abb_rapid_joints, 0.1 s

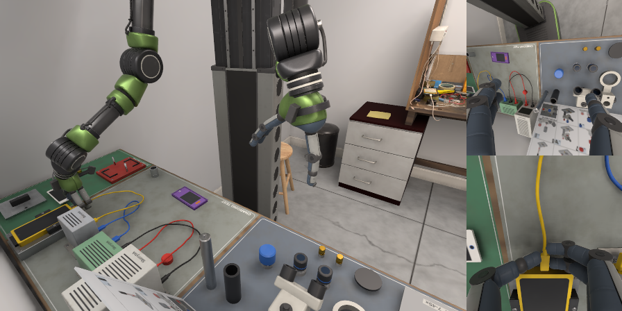R joints 12 7 56 -44 -67 -76, 436 -367 26, 0 0 -100, 12 99 0, 5, tips 0 -11 128, 12 10 130, -12 11 130. L joints 15 -19 131 -18 -97 -127, 329 280 299, -5 -30 -95, 31 90 -30, 126, tips 0 75 145, 12 -74 147, -12 -74 147. Torso joints 824. Base. Camera 797 415 569, -77 -42 -48, -45 89 -5
T_ROB_R: MoveAbsJ [11.8,7.3,55.7,-44.0,-66.8,-75.6], vmax, fine, tool0;
T_ROB_R: g_MoveTo 4.8;
T_ROB_R: Set_thumb [0.0,-11.4,128.1];
T_ROB_R: Set_index [11.5,9.6,129.8];
T_ROB_R: Set_middle [-11.5,11.4,130.0];
T_ROB_L: MoveAbsJ [14.7,-19.0,131.2,-17.6,-96.9,-126.5], vmax, fine, tool0;
T_ROB_L: g_MoveTo 126.1;
T_ROB_L: Set_thumb [0.0,75.2,145.4];
T_ROB_L: Set_index [11.5,-74.1,146.5];
T_ROB_L: Set_middle [-11.5,-74.1,146.5];
Set_torso [823.7];
Set_base [0.0,0.0,0.0];

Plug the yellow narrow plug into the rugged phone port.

T_ROB_R: MoveAbsJ [11.9,7.2,56.0,-44.8,-64.6,-78.3], vmax, fine, tool0;
T_ROB_R: g_MoveTo 0.0;
T_ROB_R: Set_thumb [0.0,-1.2,121.8];
T_ROB_R: Set_index [11.5,1.8,125.6];
T_ROB_R: Set_middle [-11.5,2.7,125.5];
T_ROB_L: MoveAbsJ [14.7,-18.8,131.1,-17.6,-96.9,-126.5], vmax, fine, tool0;
Set_base [0.1,0.0,0.0];
